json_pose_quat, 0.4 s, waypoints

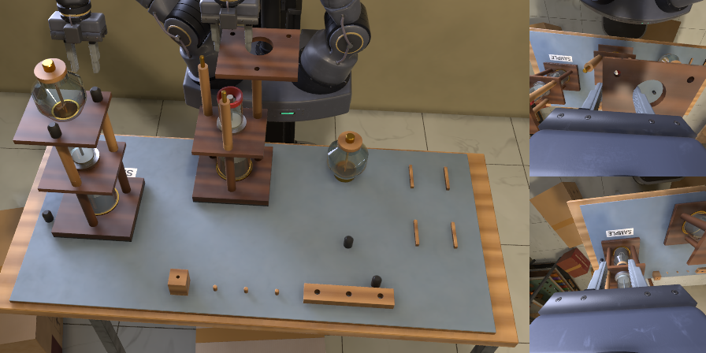R 315 -400 319, 26 0 -97, 0 100 0, 38. L 343 -56 427, 0 1 -100, 0 100 1, 52. Base. Camera 1317 86 1280, -60 -5 -80, -7 100 0
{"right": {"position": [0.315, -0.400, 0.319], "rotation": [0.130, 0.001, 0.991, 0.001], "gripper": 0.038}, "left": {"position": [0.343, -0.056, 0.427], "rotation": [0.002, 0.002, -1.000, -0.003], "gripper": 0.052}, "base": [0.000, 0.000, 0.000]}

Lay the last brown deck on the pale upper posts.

{"right": {"position": [0.315, -0.399, 0.319]}, "left": {"position": [0.362, -0.122, 0.411], "rotation": [0.000, 0.003, -1.000, -0.001], "gripper": 0.043}}
